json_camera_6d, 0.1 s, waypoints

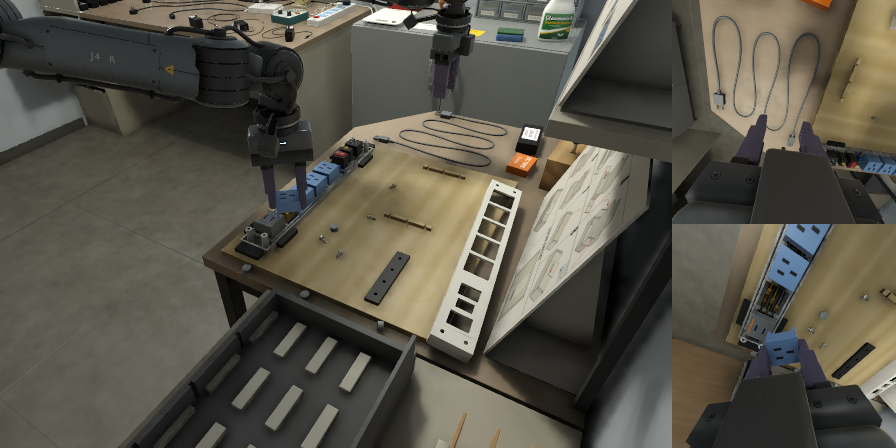R -81 -45 745, 4 83 56, 99 -11 9, 39. L 239 -301 982, 2 78 63, -51 55 -66, 47. Base. Camera 531, -3 -78 -63
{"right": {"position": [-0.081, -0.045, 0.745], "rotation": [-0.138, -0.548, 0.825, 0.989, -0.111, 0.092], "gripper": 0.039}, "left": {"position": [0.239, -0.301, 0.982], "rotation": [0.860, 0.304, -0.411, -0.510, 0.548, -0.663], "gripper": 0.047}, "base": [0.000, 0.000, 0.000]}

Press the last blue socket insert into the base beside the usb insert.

{"right": {"position": [-0.094, -0.063, 0.771], "rotation": [0.285, -0.581, 0.762, 0.958, 0.159, -0.237], "gripper": 0.000}, "left": {"position": [0.238, -0.300, 0.982], "rotation": [0.860, 0.304, -0.411, -0.510, 0.548, -0.663], "gripper": 0.047}, "base": [0.000, 0.000, 0.000]}
